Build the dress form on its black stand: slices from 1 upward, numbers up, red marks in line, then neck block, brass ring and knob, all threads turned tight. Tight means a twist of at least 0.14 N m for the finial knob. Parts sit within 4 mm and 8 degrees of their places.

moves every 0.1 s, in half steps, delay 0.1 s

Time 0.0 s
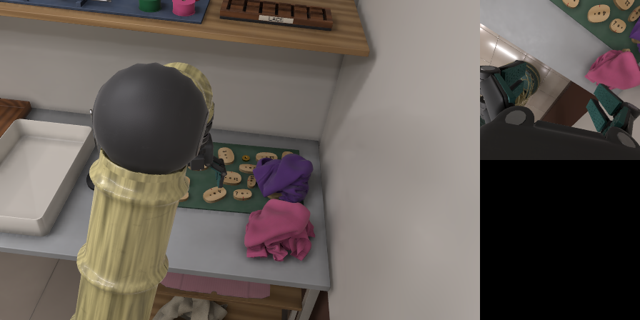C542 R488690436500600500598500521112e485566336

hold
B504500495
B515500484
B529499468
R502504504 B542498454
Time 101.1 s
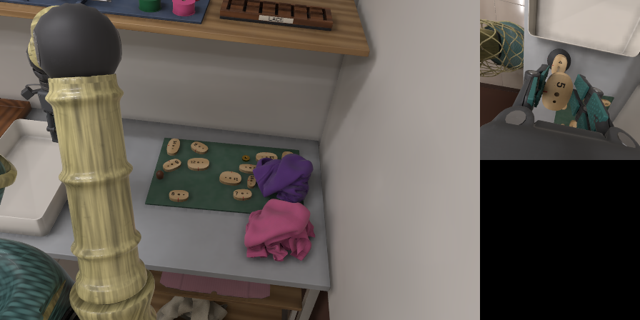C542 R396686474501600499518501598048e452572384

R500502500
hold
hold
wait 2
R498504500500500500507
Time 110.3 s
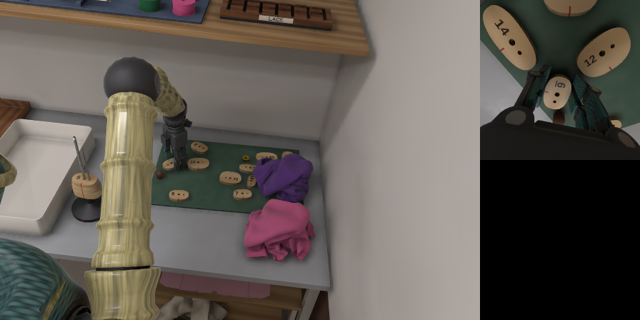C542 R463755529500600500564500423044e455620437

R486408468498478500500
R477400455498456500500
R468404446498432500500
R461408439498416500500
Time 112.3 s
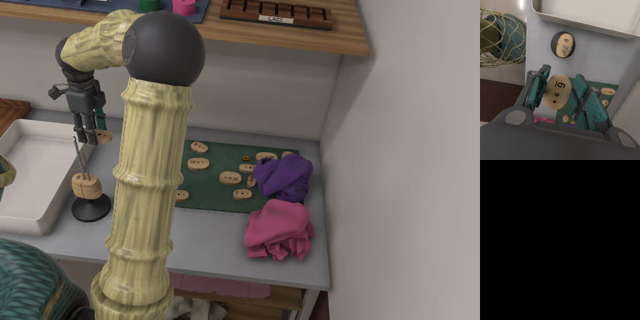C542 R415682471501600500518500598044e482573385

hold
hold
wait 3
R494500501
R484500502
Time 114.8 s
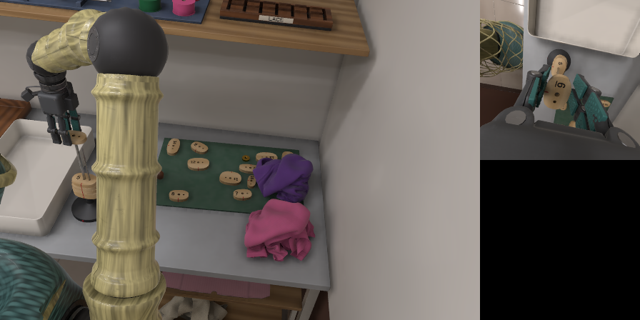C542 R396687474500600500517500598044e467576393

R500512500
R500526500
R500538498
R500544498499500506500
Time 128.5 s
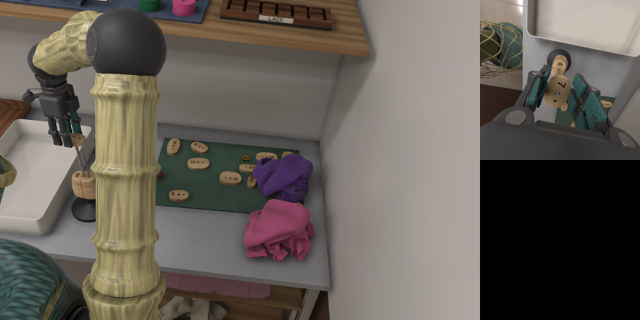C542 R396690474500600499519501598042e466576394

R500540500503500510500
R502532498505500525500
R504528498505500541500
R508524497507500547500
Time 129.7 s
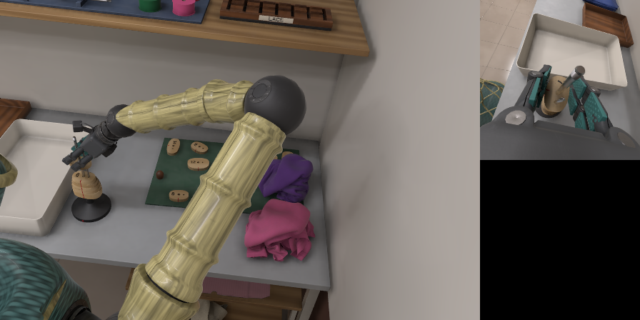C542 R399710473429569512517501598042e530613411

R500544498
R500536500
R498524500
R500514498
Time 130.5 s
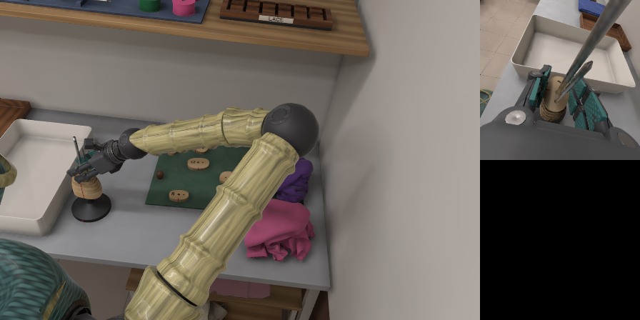C542 R400721473423562513517501598042e539629416

R500502500498500500513
hold
hold
hold
R498500500
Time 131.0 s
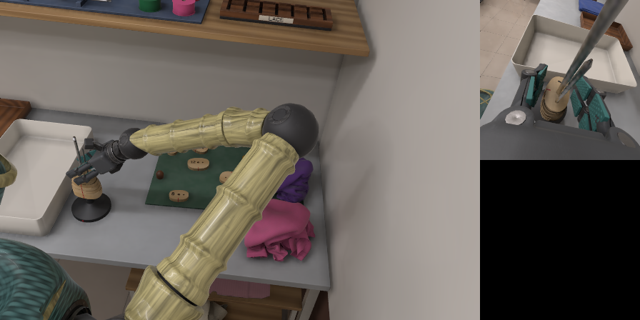C542 R400722473423562513517501598055e539629417

hold
R500498500
R506496499500502496500
R514494498501500494500
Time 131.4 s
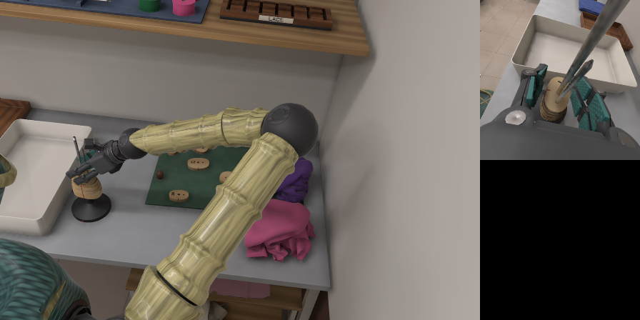C542 R400722473423562513517502598055e539629417

R531488493498500486500
R555484494495500475500
R579484499496500465500
R596490503494500461500
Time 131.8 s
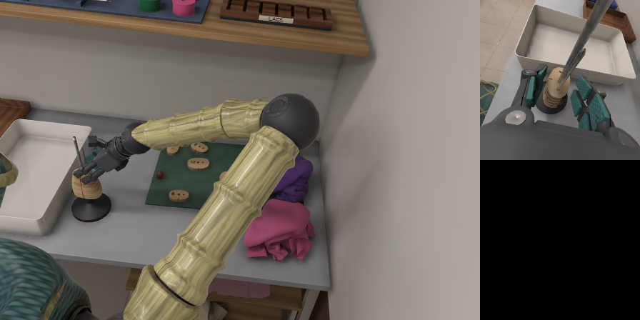C542 R408719472430570512518501598055e536618411

R607502514493498459500
R612516525493494457500
R607530530493490457500
R605540536495486455500
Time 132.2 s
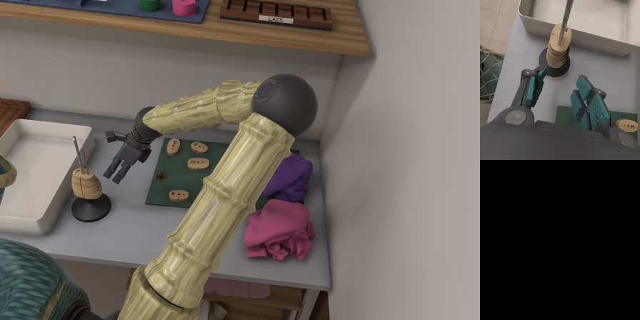C542 R430720475452588507516501599055e529602401

R600550538497486455500
R596560539497486455500
R588570538499486460500
R576576537500488466500
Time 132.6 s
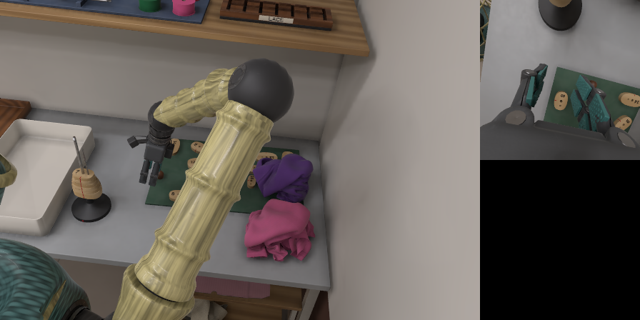C542 R453730482481598500506501600055e518598405

R557574527501490476500
R532564516502494486500
R515544508501498492500e481518526
R506524503
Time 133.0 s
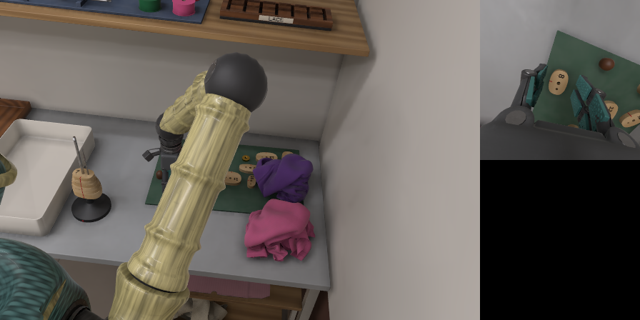C542 R465745488498600499499501600055e508602415

hold
hold
R498500500
hold
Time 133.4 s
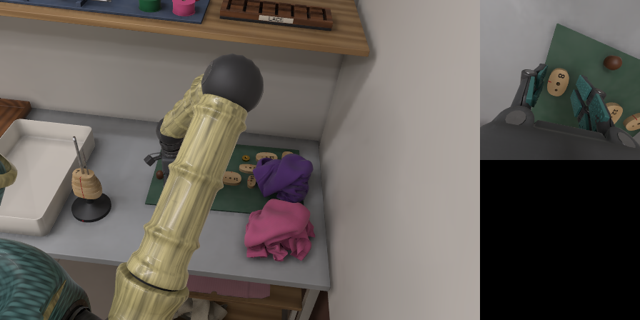C542 R466748489500600499499501600055e507604417

hold
hold
R500504500
R500508500
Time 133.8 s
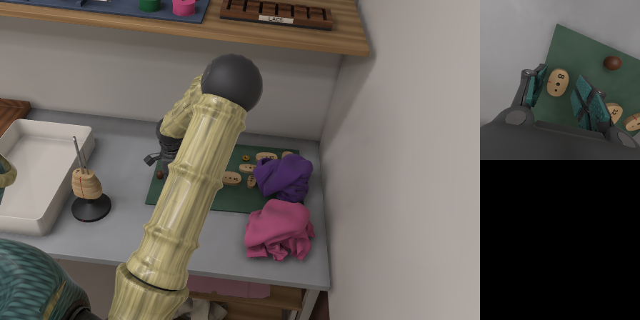C542 R466749489500600499499501600055e507604417

R500520500
R498530500
R498534500
R500532500
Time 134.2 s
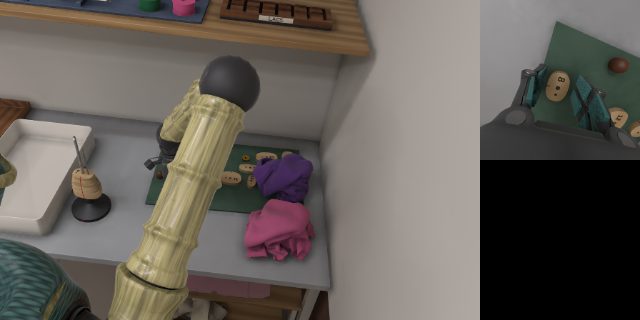C542 R466754489500600499499501600055e506606419

R500522500
R498510500502502500500
hold
hold
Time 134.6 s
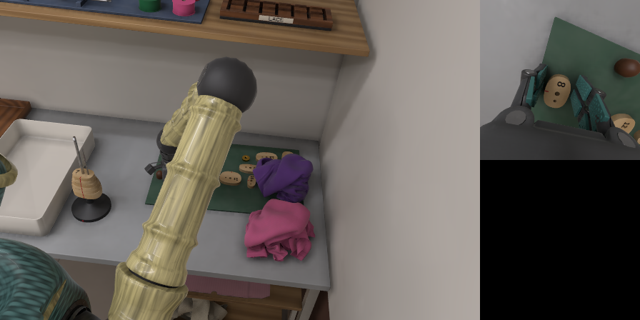C542 R466758489500600500500500600055e505608422

R500500500
hold
hold
hold
R500500500500500500479
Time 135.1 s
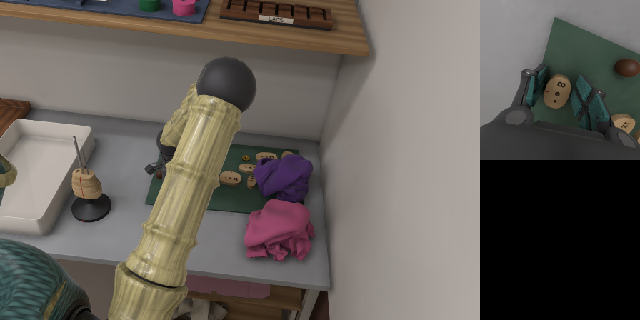C542 R466758489500600500500500600055e505608422

hold
hold
hold
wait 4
R500494500
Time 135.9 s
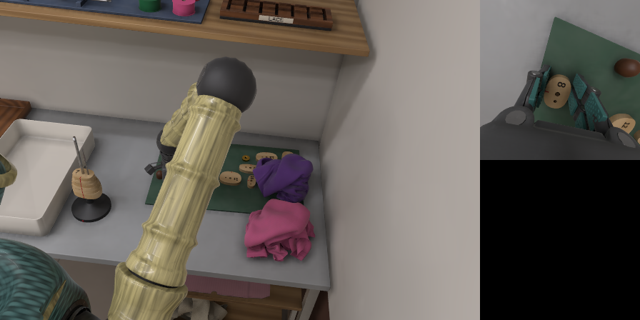C542 R466758489500600500500500600043e505608422

R500488500
R498472498
R494450495
R487426492498500498500
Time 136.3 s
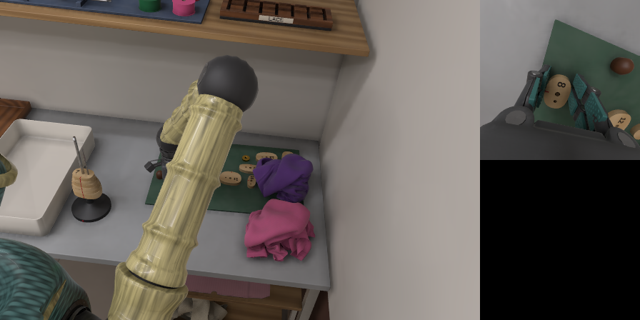C542 R466754489500600500500500600043e505607420

R477404487498502498500
R466394480498504500500
R457392475498506500500e494446443
R447394474498508500500e486448446
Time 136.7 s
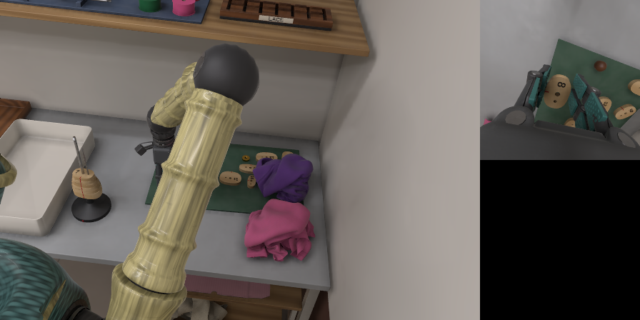C542 R460733485501600500502500600043e504596410

R439398471498510500500e476450447
R433404468498510500500
R427408468500510500500
R425412467500510500500
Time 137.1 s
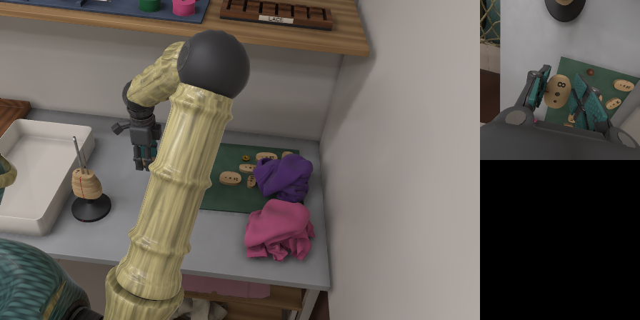C542 R447711479501600500509500600043e499584398

R419414469498510502500
R415418472498510502500
R414426476498508500500
R417434482500504500500
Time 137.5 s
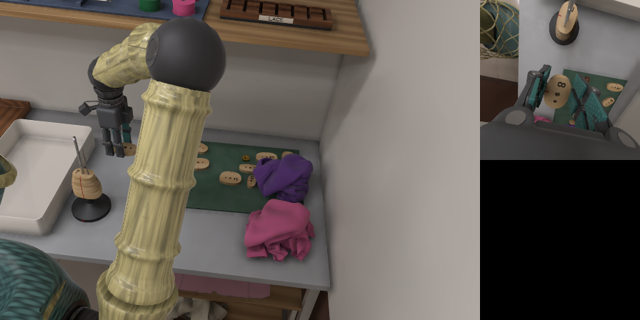C542 R429692472501600499517500599043e489576388

R430448492500502502500
R452468497
R474482501
R488492503
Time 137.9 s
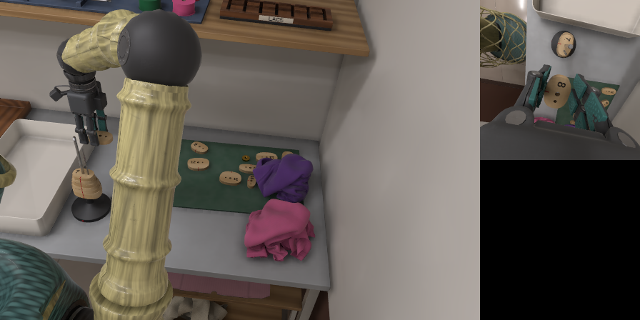C542 R415682471501600499518500598043e480572384

hold
hold
hold
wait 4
R494500501
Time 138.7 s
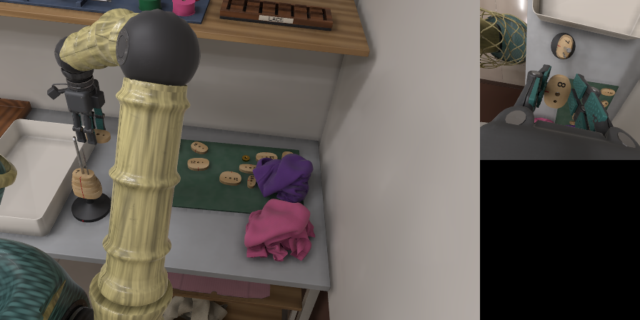C542 R415682471500600499518501598043e480572384

R484500502
R463500504
R443500508500502498500
R432500510
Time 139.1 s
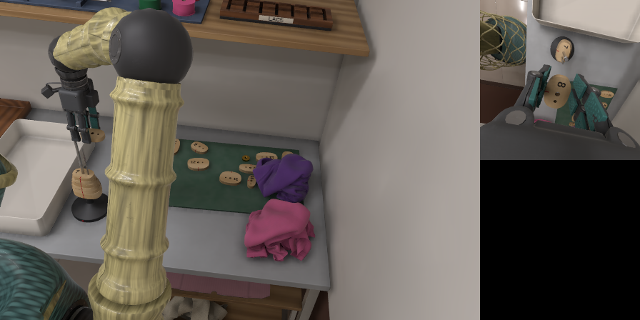C542 R409682472500600499518501598043e477573386

R434500511
R453504507
R473508503
R490510501
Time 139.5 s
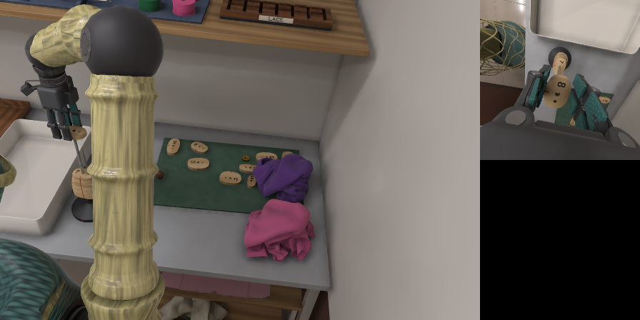C542 R397682474502600499519501598043e466574390

R498514500
R500514500
R500512500
R500512500
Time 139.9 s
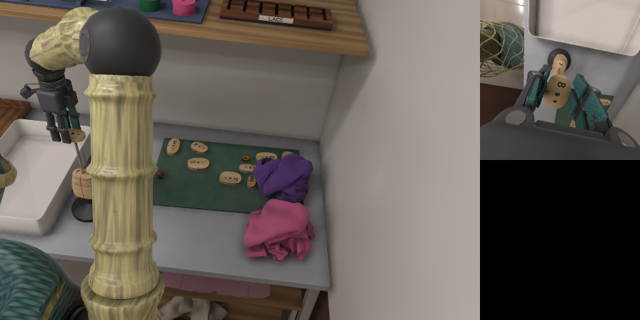C542 R396685474501600499519500598043e465575391

R500510500
hold
hold
hold
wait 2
